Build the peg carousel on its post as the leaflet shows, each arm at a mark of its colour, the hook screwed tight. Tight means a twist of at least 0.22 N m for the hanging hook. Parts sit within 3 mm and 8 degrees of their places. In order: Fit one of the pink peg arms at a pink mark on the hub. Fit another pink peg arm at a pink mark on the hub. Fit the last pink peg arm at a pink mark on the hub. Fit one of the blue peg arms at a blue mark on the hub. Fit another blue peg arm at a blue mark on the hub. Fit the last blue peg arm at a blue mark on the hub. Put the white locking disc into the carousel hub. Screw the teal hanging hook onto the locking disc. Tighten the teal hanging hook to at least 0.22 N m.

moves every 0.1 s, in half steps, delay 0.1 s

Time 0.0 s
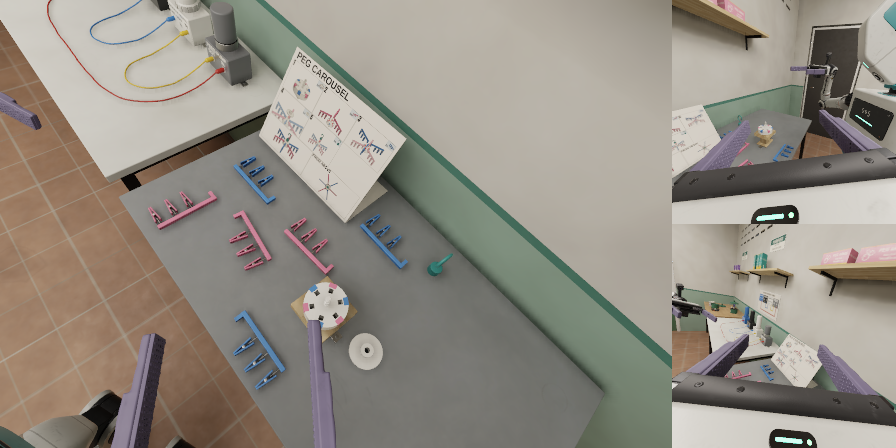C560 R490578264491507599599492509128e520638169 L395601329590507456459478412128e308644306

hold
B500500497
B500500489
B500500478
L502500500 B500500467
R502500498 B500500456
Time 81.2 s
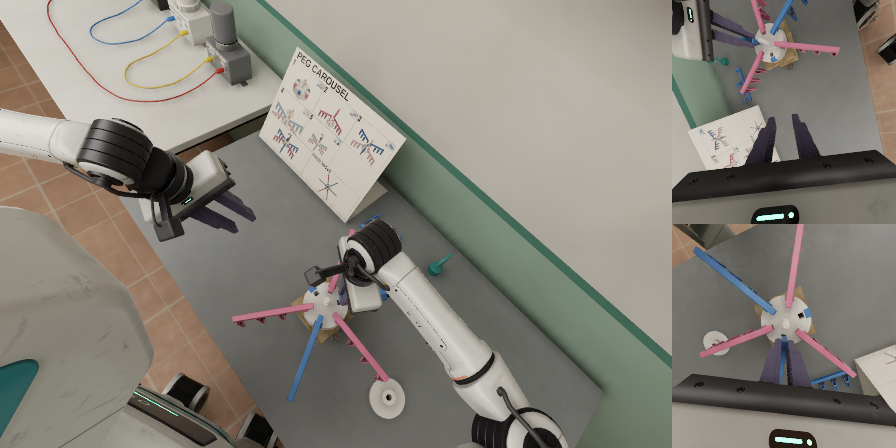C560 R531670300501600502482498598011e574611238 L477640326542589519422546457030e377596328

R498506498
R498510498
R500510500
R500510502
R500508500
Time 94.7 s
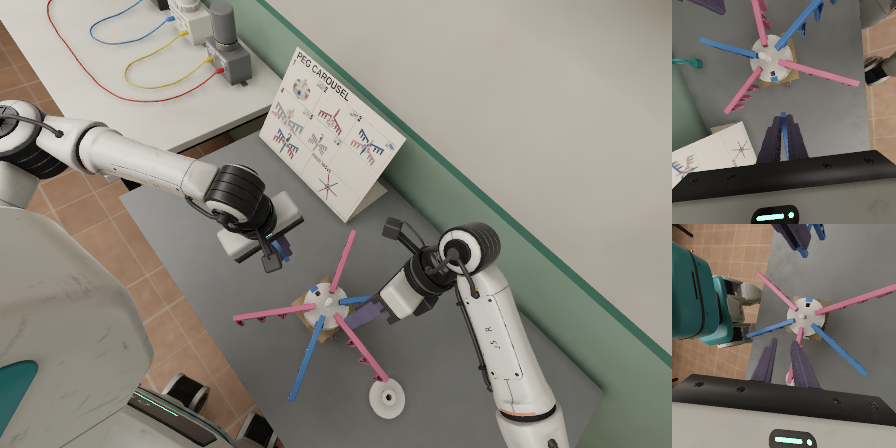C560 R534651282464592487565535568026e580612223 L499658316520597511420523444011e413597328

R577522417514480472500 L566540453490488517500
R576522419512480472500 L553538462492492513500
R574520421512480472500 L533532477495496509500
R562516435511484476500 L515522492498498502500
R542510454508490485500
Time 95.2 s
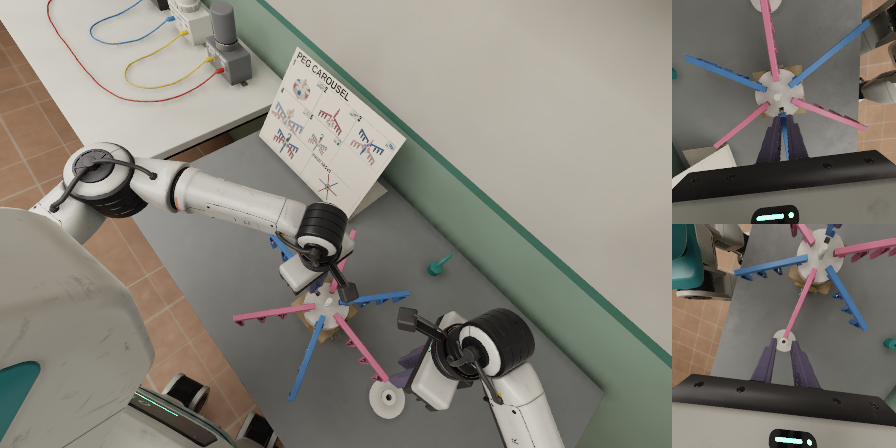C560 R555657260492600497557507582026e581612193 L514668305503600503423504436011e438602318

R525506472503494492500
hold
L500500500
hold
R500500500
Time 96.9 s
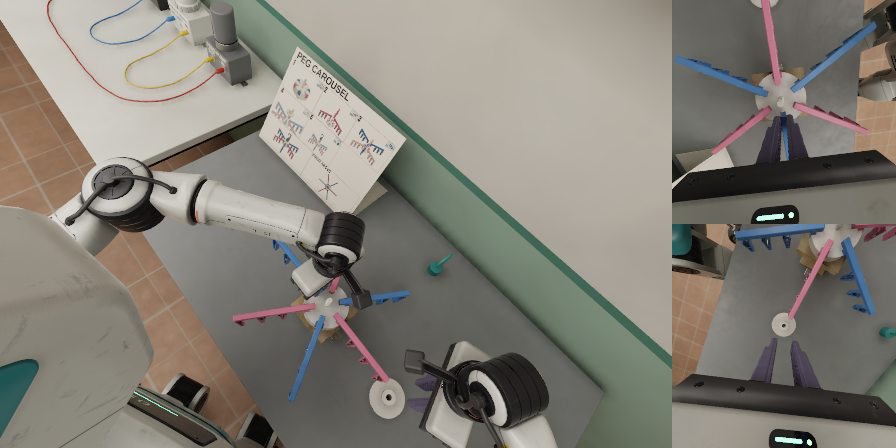C560 R561659253500600500553500585026e579612183 L516670304496600504423500436011e444603313

L500508500
L500504500
hold
hold
hold
R500522500500500500526 L500504500
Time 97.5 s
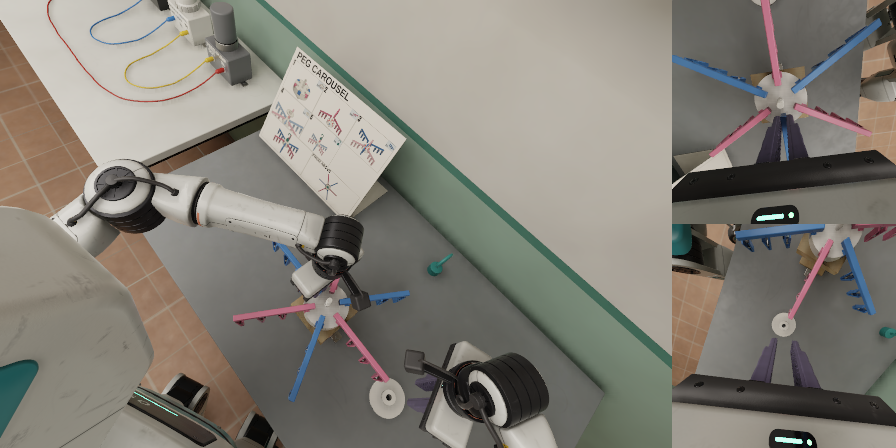C560 R561659253500600500553500585026e579612183 L516672304497600504423500436011e444604313

R500550500 L500508502
R500580500 L500512502
R500600500 L500512500500500500510
R500610500 L500508500500500500508
R500606500 L498504500
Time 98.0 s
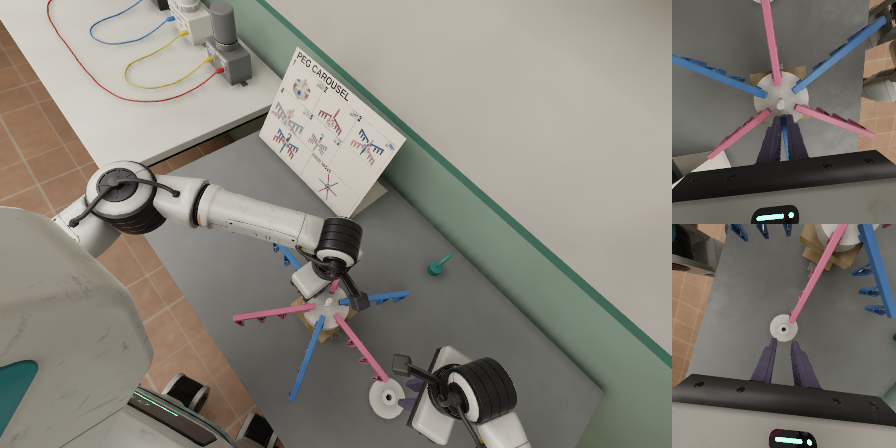C560 R561675253500600500552501585026e578613180 L516675305497600504423500436011e444605314

R500586500 L498502500
R500560500 L500502500
R500530500
hold
R500500500
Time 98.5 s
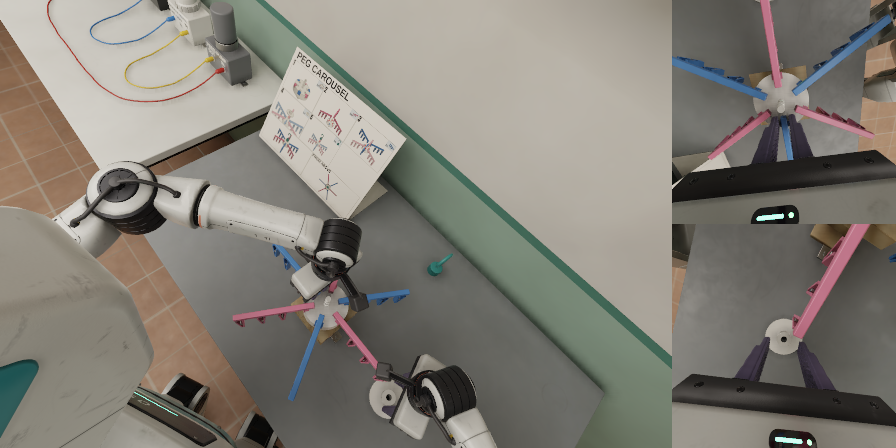C560 R561695253500600500552500585052e578616181 L516675305497600504423500436019e444605314

L500498500
L500490500
L500478500
L494458501
L485440506
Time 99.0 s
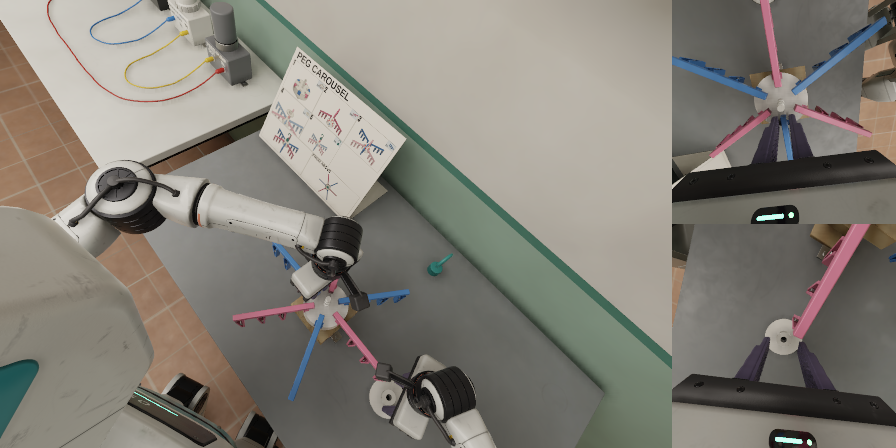C560 R561695253500600500552500585052e578616181 L516673305497600504423500436019e444604314

L471430512
L462428517
L466442517
L475462509
L488484504
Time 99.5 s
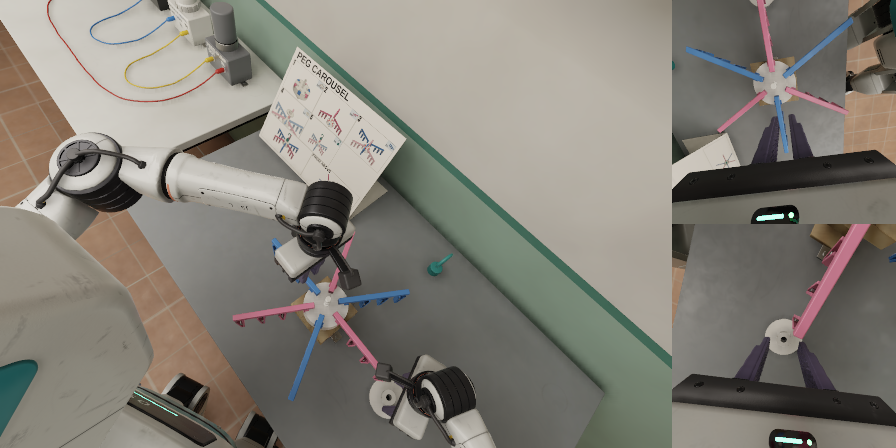C560 R561695253500600500552500585052e578616181 L508655308497600504423501436019e436595318

L496496501
hold
hold
hold
R500514500
R500528500500498500500
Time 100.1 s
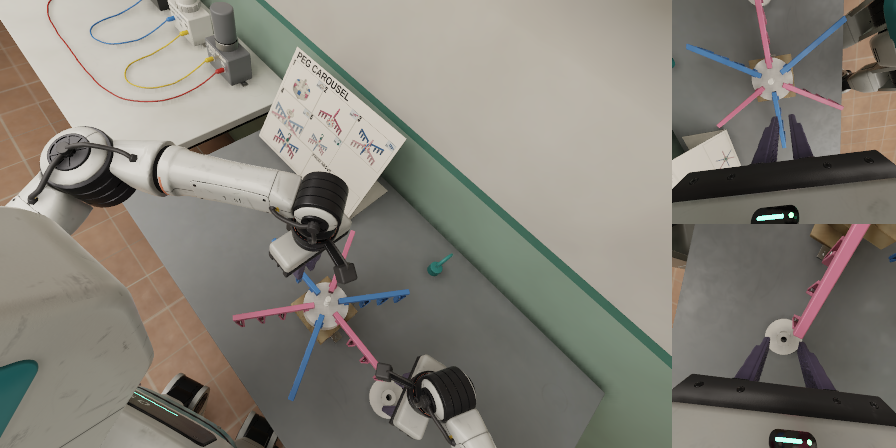C560 R561696253500600500552500585052e578616181 L507654308497600504423500436019e436594318

R500540500
R500544500
R500536500
R500522500
R500510500
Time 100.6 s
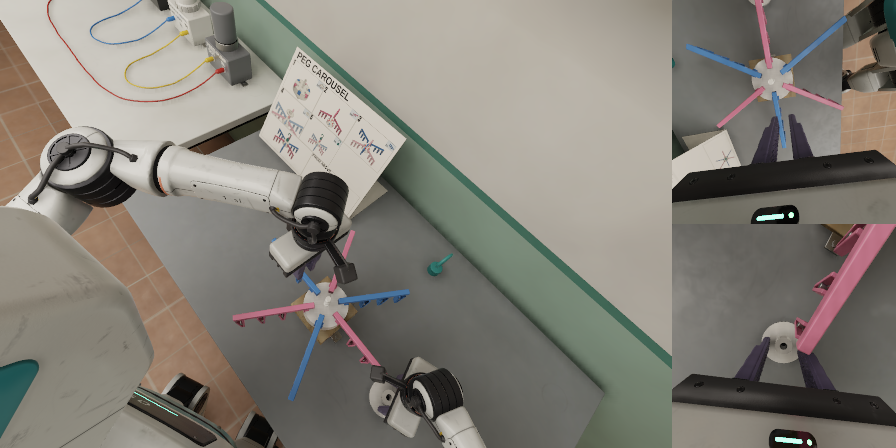C560 R561706253500600500552500586052e579618183 L507654308497600504423500436019e436594318

R500502500
hold
R500500500500500498460
R500500500500500498460
R500500500500500500460
R500500500500500500460
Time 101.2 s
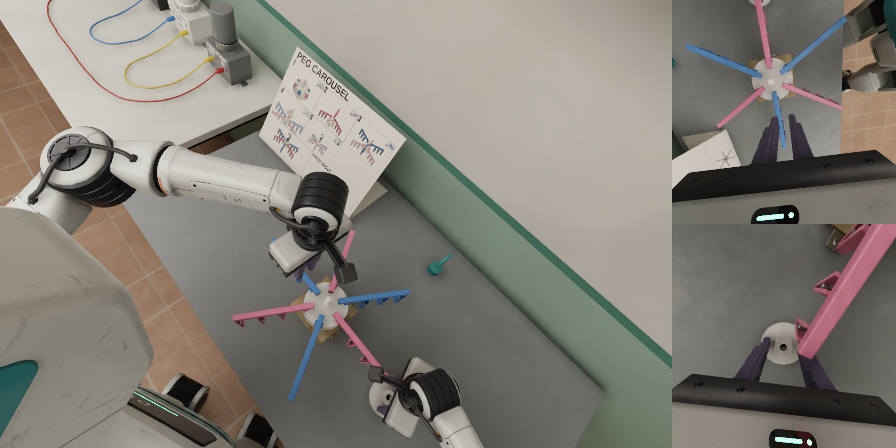C560 R561706253501600500552500586037e579618183 L507654308497600504423500436019e436594318

R500500500500500500471
hold
R500498500 L496498503
R502490500 L483498508502500498500
R505478503 L464496517505500493500
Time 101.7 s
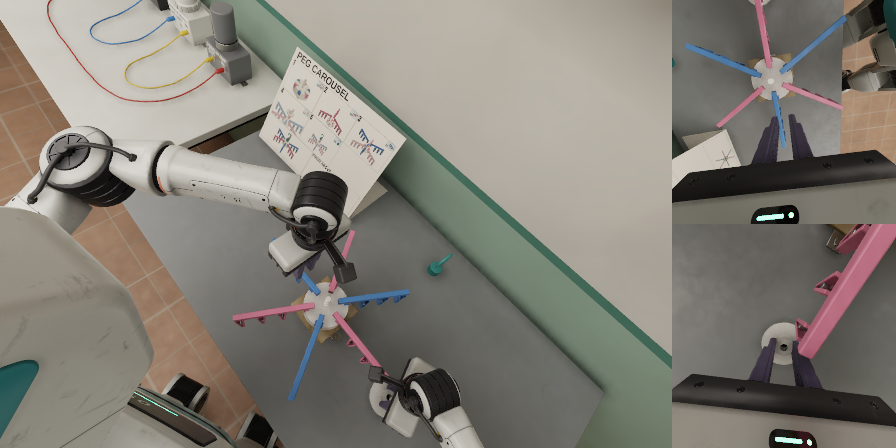C560 R561706253500600500552500586029e579618183 L507654309497600504423500436019e435594318

R519468509 L438494533506500487500
R536462515 L415492544508500485500
R541448517 L404492547510498485500
R534432515 L404492547510500483500
R517412510 L402492548508500483500e361506515
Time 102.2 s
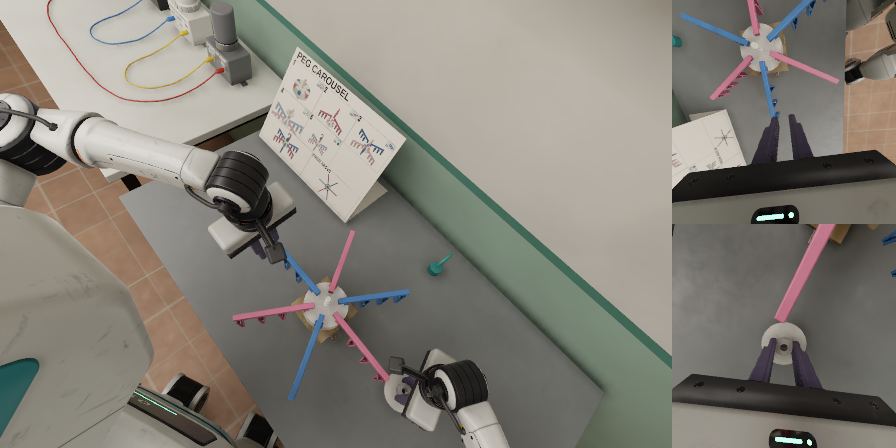C560 R569694256500600500552500586029e578617182 L487652319510599512425516436019e411594328

R503398506 L402492548508500485500
R496392503500498500500 L402490548510500485500
R495392505e506486515 L404490547510500485500
R487402512498498500500 L404492547508500485500
R475418522498496500500 L407492545508500485500
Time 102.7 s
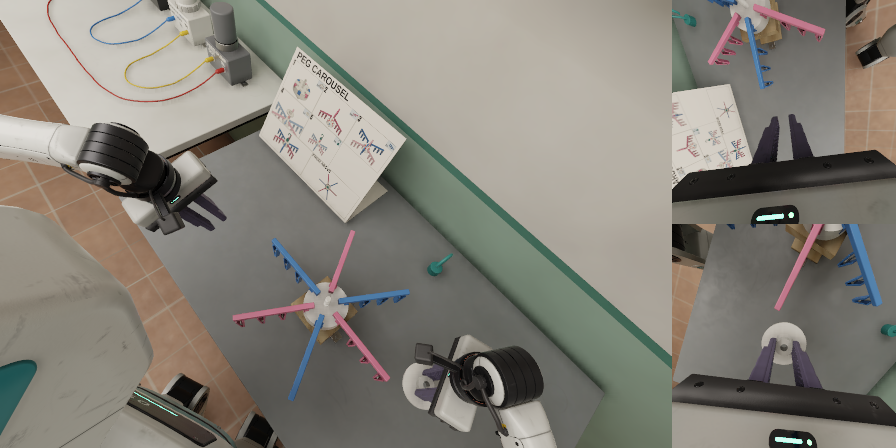C560 R569664258500600501551499586029e579613185 L457649333528593522429536439019e365600325

R455450538500492500500 L428494536507498489500
R435476555502488502500 L453494525505498493500
R422492565502486502500e508490588 L478498513e480506485
R417498570502484502500e501488595 L492500503
R415500572502484502500e495492598 L498500500500500500500
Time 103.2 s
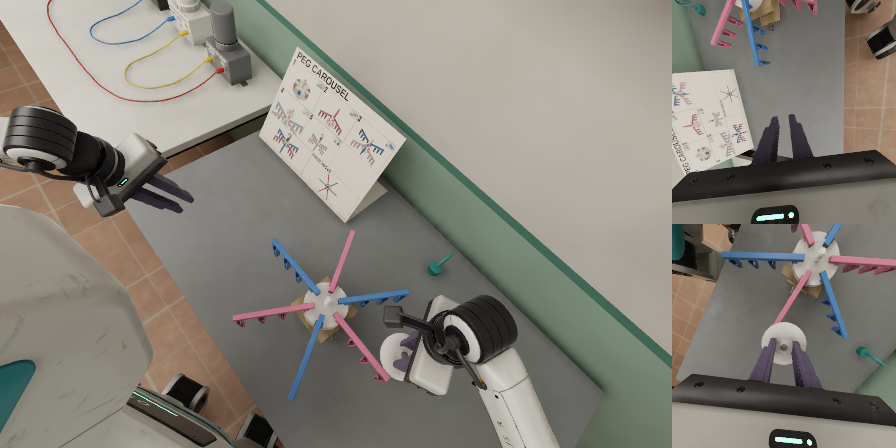C560 R551656273500600501541499591029e582612207 L446648339534591525432542440019e350604317

R415502572503484504500
R415500572505484503500
R415502570504486501500e474486592
R424512565502488502500e471484583
R437520555502488502500e473496566
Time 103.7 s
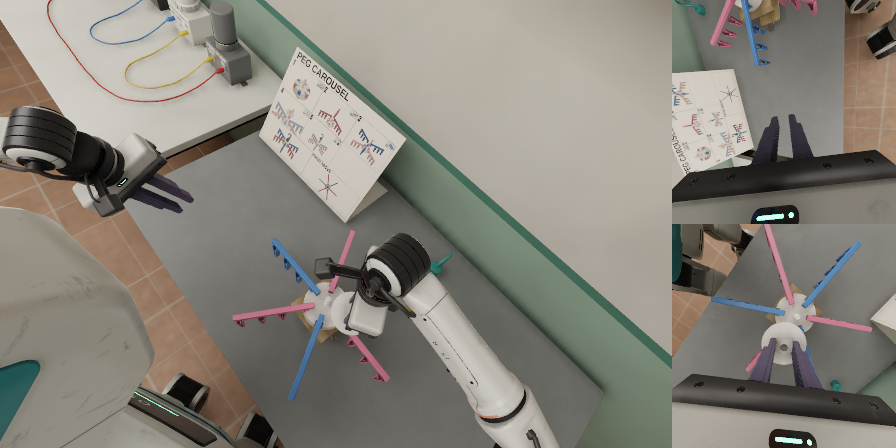C560 R530657291498600503529498596029e578610230 L446648339534590526432543440019e350604317

R458528536502492502500e483508539
R478528517502496502500e492512517
R493516507e500504500
Re502502498
hold
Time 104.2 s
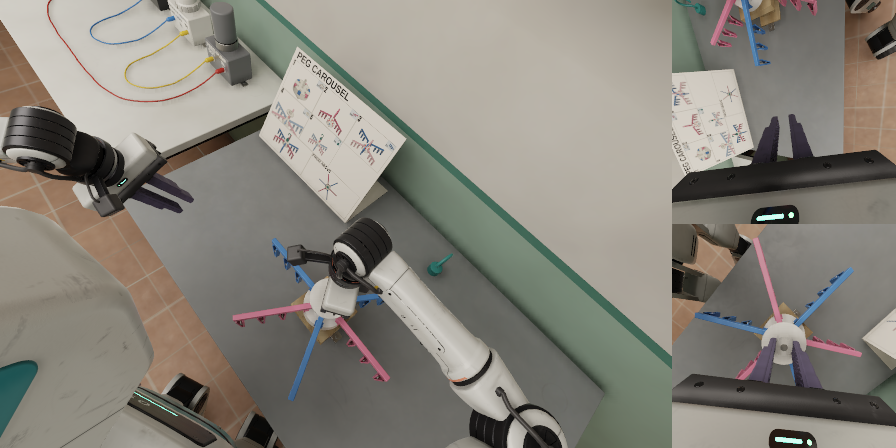C560 R522663297497600504524497597029e573611240 L446648339534590525432543440019e350604317

hold
hold
hold
hold
R500502500500500498500
R498504500497500496500
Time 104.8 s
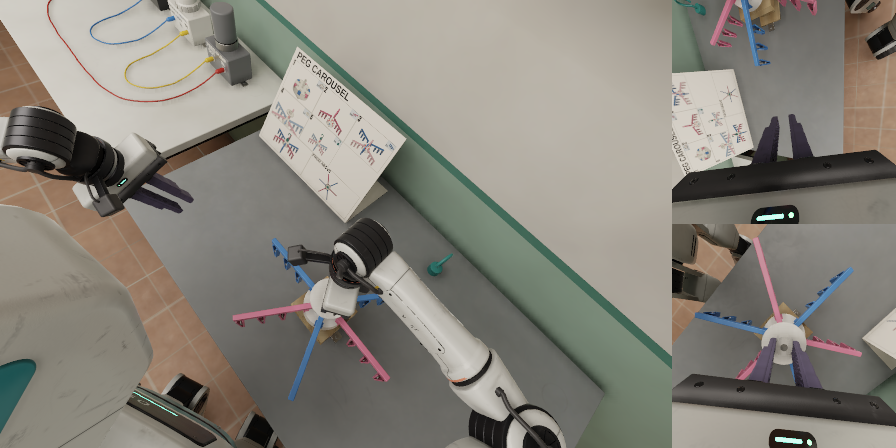C560 R523663297497600504524497597029e573611240 L446648339534590526432543440019e350604317

R496506503495500495500
R498506502495500495500
R500508502
R500510500
R498512500
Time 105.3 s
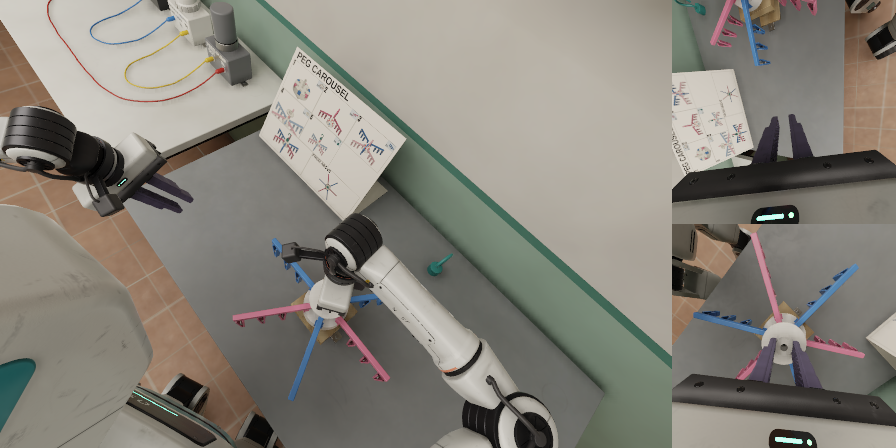C560 R522665298501600501524499597029e572611243 L446648339534590526432543440019e350604317

R500510500
hold
hold
hold
R500506500
R500512500
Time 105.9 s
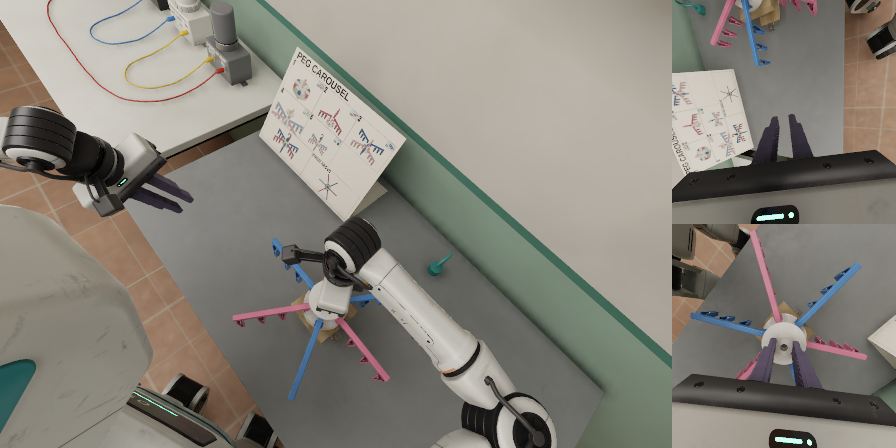C560 R522667298501600501524499597029e572612243 L446648339534590526432543440019e350604317

R500516500
R500516500
R500518500
R500516500500500500517
R500512500
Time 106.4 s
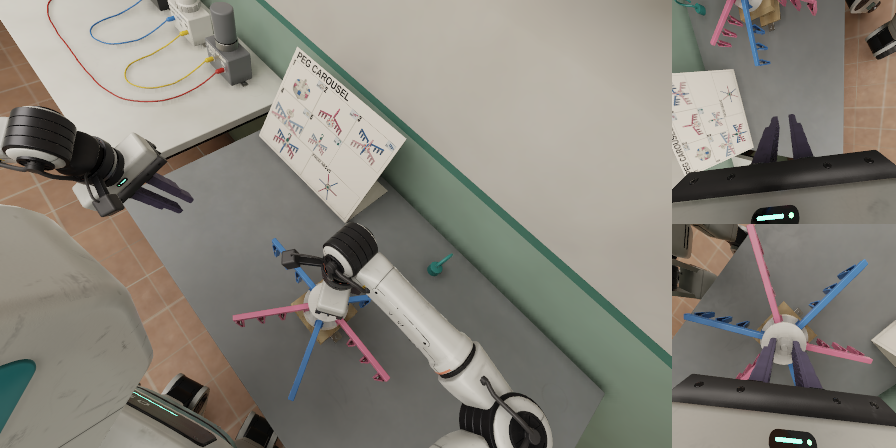C560 R522671298501600501524499597029e572614243 L446648339534590526432543440019e350604317

R500506500
hold
R500502500
hold
hold
hold
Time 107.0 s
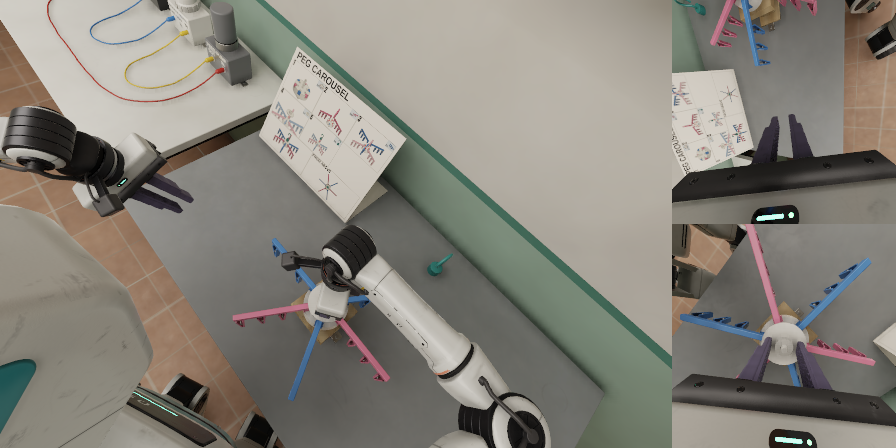C560 R522672298501600501524499597046e572615242 L446648339534590526432543440019e350604317

R500498500
R500488500
R500476500
R497456494
R496440486
R494434471e503456490
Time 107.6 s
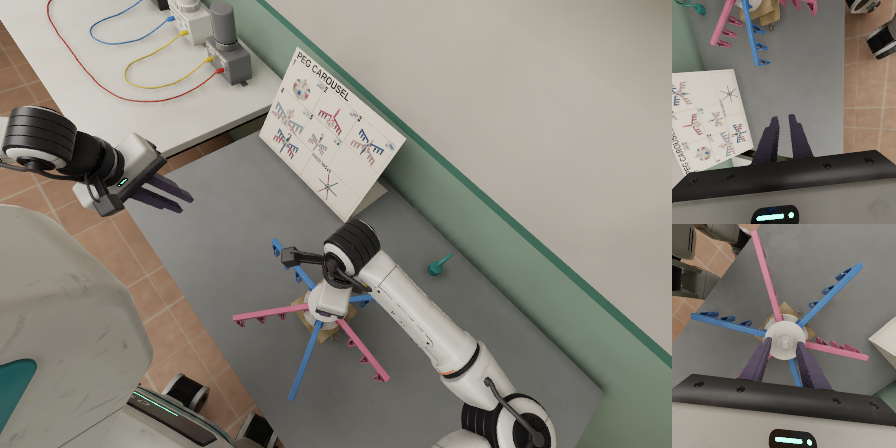C560 R522663296500600501524499597046e572611242 L446648339534590526432543440019e350604317

R494438458e505444479
R495450460e505456479
R494468471498500500500
R496486484
R499496494
